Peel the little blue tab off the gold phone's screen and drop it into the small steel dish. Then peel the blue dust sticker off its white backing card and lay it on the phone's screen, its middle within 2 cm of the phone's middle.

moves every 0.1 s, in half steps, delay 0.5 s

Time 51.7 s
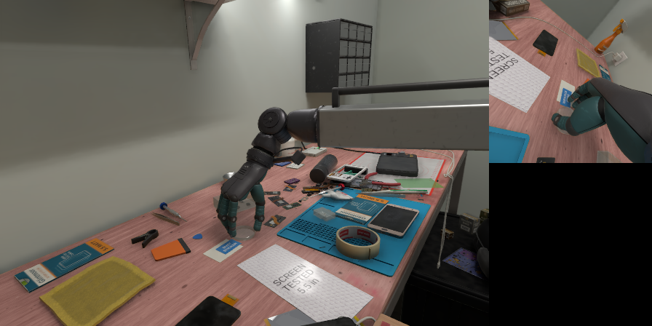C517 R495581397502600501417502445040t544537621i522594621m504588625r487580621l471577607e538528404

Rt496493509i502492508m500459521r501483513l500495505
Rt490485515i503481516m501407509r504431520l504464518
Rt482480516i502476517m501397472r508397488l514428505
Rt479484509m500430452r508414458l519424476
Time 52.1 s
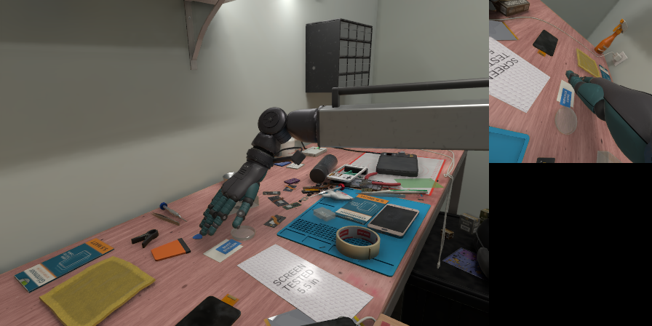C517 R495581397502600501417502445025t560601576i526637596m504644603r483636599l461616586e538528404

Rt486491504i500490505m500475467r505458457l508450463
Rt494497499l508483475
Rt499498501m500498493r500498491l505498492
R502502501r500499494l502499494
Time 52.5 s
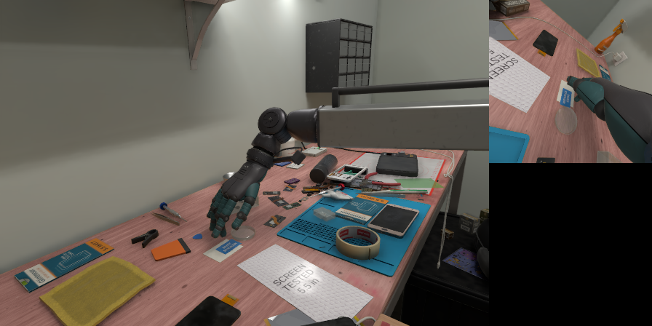C517 R495581397502600501417502445000t551592588i529624608m505575622r485592619l465594601e538528404

R503520503496500507500t500498501l502500496
R504536505493500512500
R501534504494500508500r500500499l501500499
R501522502497500503500
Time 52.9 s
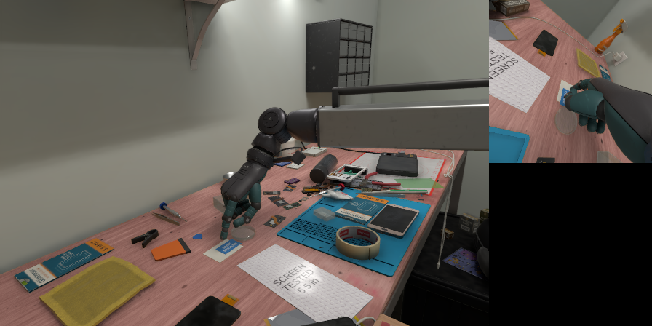C517 R495581397502600501417502445000t533580593i529610616m505530580r492527574l480529569e538528404

R500510500
R501502496
R500500485
R499502475
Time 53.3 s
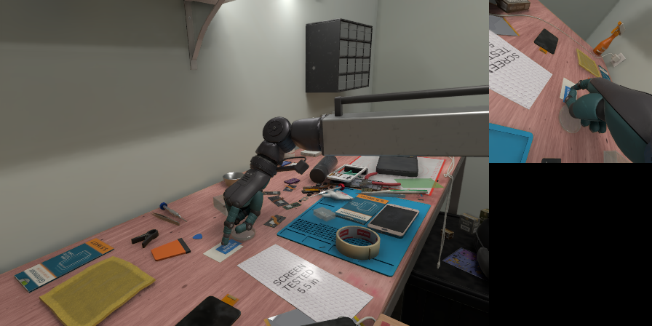C517 R496586397497600498417496445000t533578594i529610616m505528574r492526569l481529565e540533405

R498502469
R498500471
R500498484
R501492496
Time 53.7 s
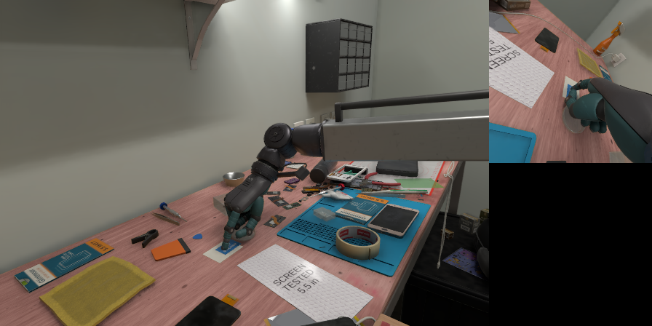C517 R495588396496600497417495445000t533578594i529610616m505528574r492526569l481528565e541536405

R500474500
R501460502
R501472502
R501492502
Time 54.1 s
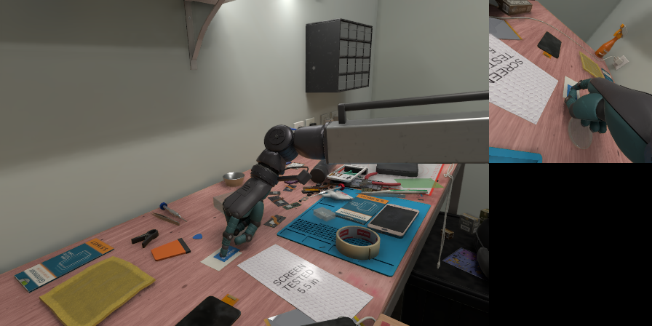C517 R495588390496600497417495445000t533578594i529610615m505528574r492526569l481528565e541536400

R501498502
hold
hold
hold
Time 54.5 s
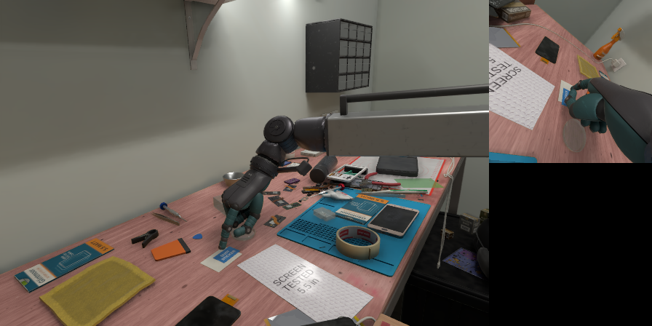C517 R495582389496600497417495445000t533578594i529610616m505528574r492526569l481528565e541532399

R490494493498488499500
R480488481496476495500
R475484478496472495500
R475484478496472495500
R477486477496472495500
R480488479496476495500
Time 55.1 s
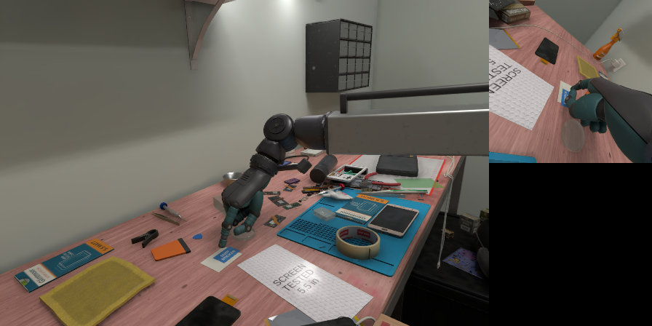C517 R495582389496600497417495444000t533578594i529610616m505528574r492526569l481528565e541531399

R487492489497486497500
R495496497
hold
R501498502500500500500
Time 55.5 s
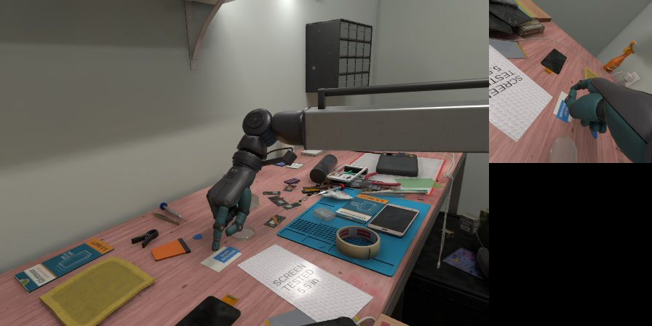C517 R489578384501600494431497428000t533578594i529610616m505528574r492526569l481528565e530528399

R501500502
hold
hold
hold
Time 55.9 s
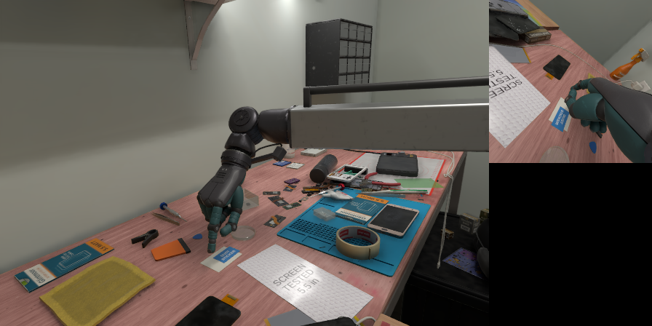C517 R487577381504600493438497422000t533578594i529610616m505528574r492526569l481528565e523527399

hold
Rt499498502
Rt498484515i498498501m500505512r499500506l501500501
Rt493455528i495496503m500520535r498509529l499503514
Rt487430526i493495503m499556547r496535549l495523535
Rt487432513i495495502m499561534r496570543l491555537
Rt488453500i497497501m499552513r498564522l491566518
Rm499524500r500543501l496549498
R501500502m500513498r500518496
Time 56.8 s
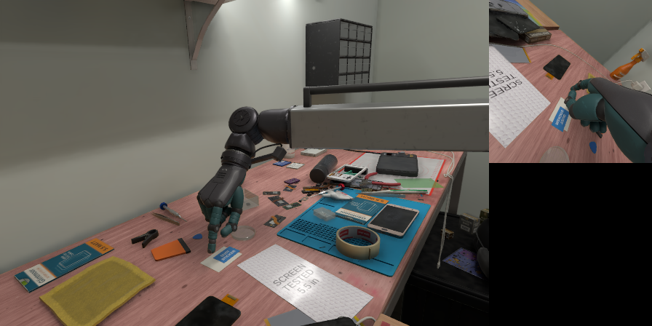C517 R487577381504600493438497422000t532574599i528610616m505529577r492526570l481528565e523527399

Rm500506499l501508496
Rt500503500i500497501m500498500r500500499l501495502
R502502501t500507500i500494502m500492500r500494499l501491504
R502504501t500510500i500491503m500489500r500491500l500493503
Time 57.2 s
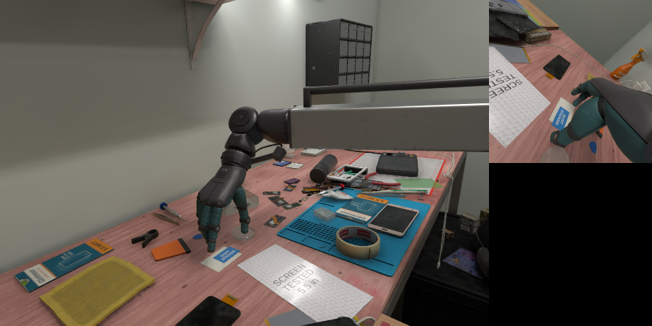C517 R487577381504600493438497422084t518499624i522604619m504592624r487587624l472578606e523527399

R501504502t500510500i500492502m500489500r500490500l500496502
R500504500t500510500i500492502m500489500r500490500l500496502
R500504500t500511500i500491501m500489500r500489500l500495502
R501504502t500510500i500490501m500489500r500489500l500493502
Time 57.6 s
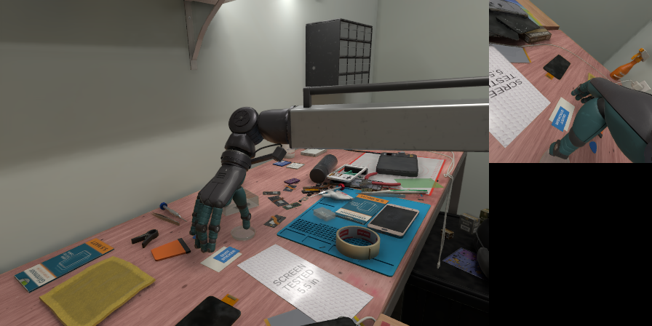C517 R487577381504600493438497422093t515491622i521603619m504603623r488604620l472599600e523527399

R501504502t500507500i500490501m500489500r500489500l500492502
R501504502t500506500i500490500m500495500r500490500l501491502
Rt500506500i500490500m500495500r500495500
R501502502t500506500m500496500r500495500l500494501
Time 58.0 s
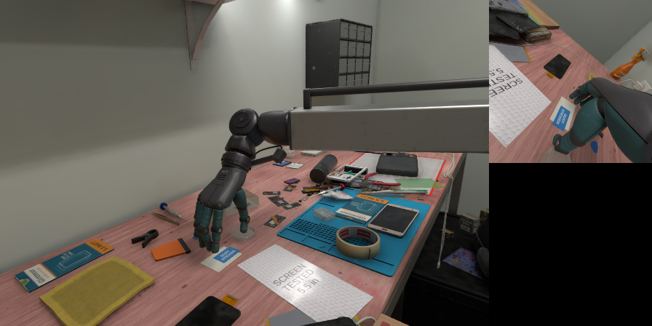C517 R487578381504600493438497422073t515503622i521593622m504589623r488592620l472591604e523528399

R501504502t500507500i500498500l500496501
R501504502t500499500i500498500m500499500
R502504501t500506498i500493499m500497499
R502506501t500501500i500498500m500499500
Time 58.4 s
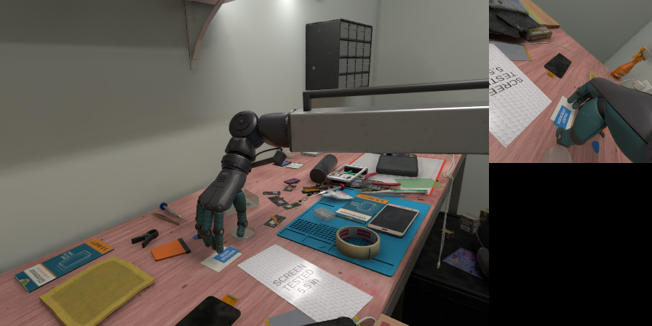C517 R487579381504600493438497422049t515514622i521580623m504576623r488578620l472581606e523529399

R501506502t500504499i500498500m500499500
R498506501t500500501i500503500m500501500
R500506500
R501506502
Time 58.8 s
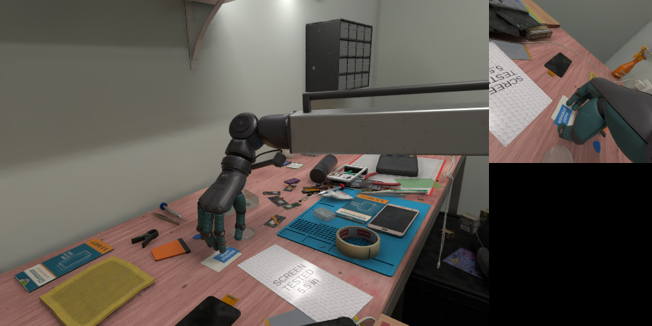C517 R487580381504600493438497422038t515520622i521574623m504573623r488573620l472575608e523530399

R501504502
R501504502
hold
hold
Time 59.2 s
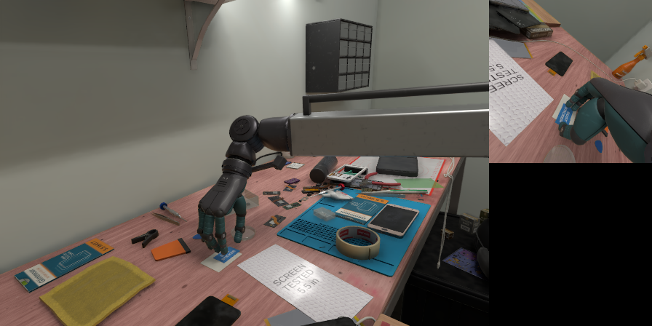C517 R487582381504600493438497422033t515523622i521570623m504571623r488573620l473575608e523531399

hold
hold
hold
R501498502
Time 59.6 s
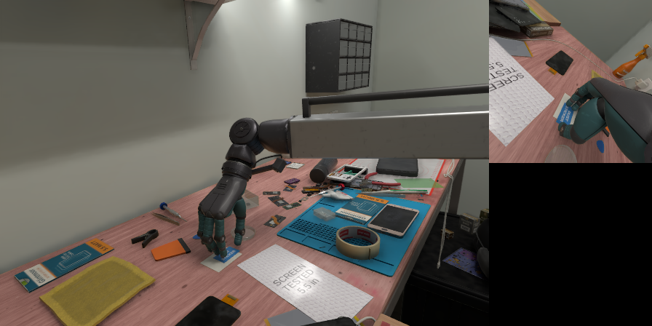C517 R487583381504600493438497422035t515523622i521572623m504572623r488573620l473575608e523532399

hold
hold
R502506499
R502512499
R501508502
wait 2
Rt499502499m500499500r500497500l500499500
Rt499505499i500497500m500496500r500495500l500496500
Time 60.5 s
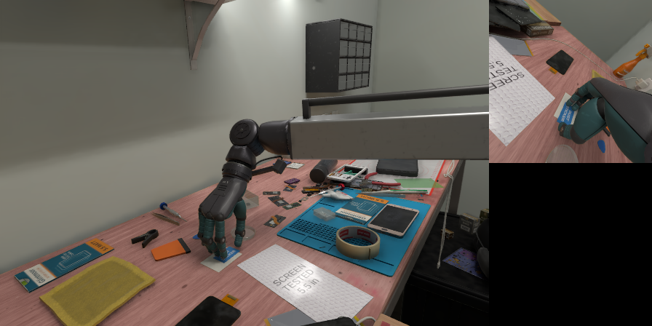C517 R487584381504600493438497422035t515523622i521572623m504572623r488573620l473575608e523533399

Rt499505500l500495500
Ri500497500l500497500
Rt501500500i500501500m500499500
Rt501505499i500498500m500498500
Rt501511497i500495499m500497499
Rt501514496i500492499m500496499
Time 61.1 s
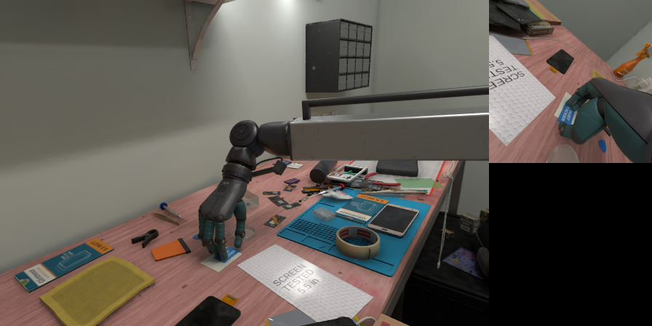C517 R487584381504600493438497422032t515525622i521572623m504571623r488570620l473573608e523533399

Rt501510496i500496499r500496500l500496500
Rt500503499i500499500m500499500
Rt499500500i500503501m500499500
Rt500499500
